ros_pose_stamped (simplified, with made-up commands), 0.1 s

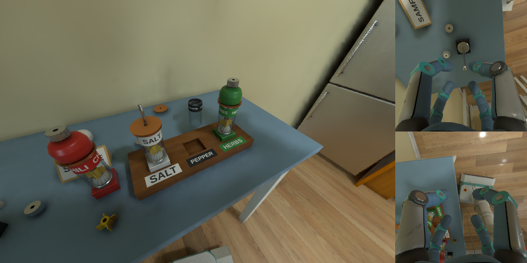R 295 -413 1125, -1 0 -100, -80 59 1, 49, tips 0 -31 123, 32 0 123, 0 31 123, -32 0 123. L 287 336 1028, 0 1 -100, -75 -66 -1, 36, tips 0 24 123, 24 0 123, 0 -25 123, -25 0 123. Base. Head -13 42. Camera 157 -18 1127, 73 -16 -67, -22 -98 0
right_pose: {position: {x: 0.2953, y: -0.4128, z: 1.1247}, orientation: {x: 0.450, y: -0.893, z: -0.003, w: 0.005}}
right_gripper: {position: 0.0494}
right_thumb: {thumb_x: 0.0000, thumb_y: -0.0313, thumb_z: 0.1228}
right_index: {index_x: 0.0315, index_y: 0.0000, index_z: 0.1232}
right_middle: {middle_x: 0.0000, middle_y: 0.0315, middle_z: 0.1232}
right_ring: {ring_x: -0.0315, ring_y: 0.0000, ring_z: 0.1232}
left_pose: {position: {x: 0.2868, y: 0.3365, z: 1.0279}, orientation: {x: -0.912, y: 0.410, z: -0.001, w: 0.003}}
left_gripper: {position: 0.0356}
left_thumb: {thumb_x: 0.0000, thumb_y: 0.0244, thumb_z: 0.1231}
left_index: {index_x: 0.0242, index_y: 0.0000, index_z: 0.1230}
left_middle: {middle_x: 0.0000, middle_y: -0.0246, middle_z: 0.1233}
left_ring: {ring_x: -0.0248, ring_y: 0.0000, ring_z: 0.1230}
base: {forward: 0.0000, left: 0.0000, turn_left: 0.000}
head: {pan: -0.221, tilt: 0.731}

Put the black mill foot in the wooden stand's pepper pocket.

right_pose: {position: {x: 0.2958, y: -0.4131, z: 1.1244}, orientation: {x: 0.450, y: -0.893, z: -0.003, w: 0.005}}
right_gripper: {position: 0.0498}
right_thumb: {thumb_x: 0.0000, thumb_y: -0.0314, thumb_z: 0.1229}
right_index: {index_x: 0.0318, index_y: 0.0000, index_z: 0.1233}
right_middle: {middle_x: 0.0000, middle_y: 0.0318, middle_z: 0.1233}
right_ring: {ring_x: -0.0318, ring_y: 0.0000, ring_z: 0.1233}
left_pose: {position: {x: 0.2829, y: 0.3466, z: 1.0188}, orientation: {x: -0.921, y: 0.390, z: -0.001, w: 0.003}}
left_gripper: {position: 0.0354}
left_index: {index_x: 0.0246, index_y: 0.0000, index_z: 0.1231}
left_middle: {middle_x: 0.0000, middle_y: -0.0251, middle_z: 0.1232}
left_ring: {ring_x: -0.0251, ring_y: 0.0000, ring_z: 0.1231}
head: {pan: -0.222, tilt: 0.729}
